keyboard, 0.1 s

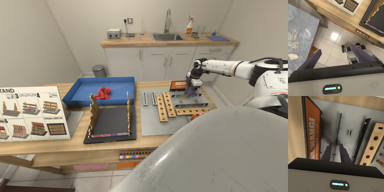R 342 531 547, 0 100 0, 6 0 -100, 30. L -450 238 -33, 0 100 0, 80 0 60, 128. Base. Head -37 45. Camera 562, 0 71 71, 100 0 0

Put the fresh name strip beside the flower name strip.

R> f1
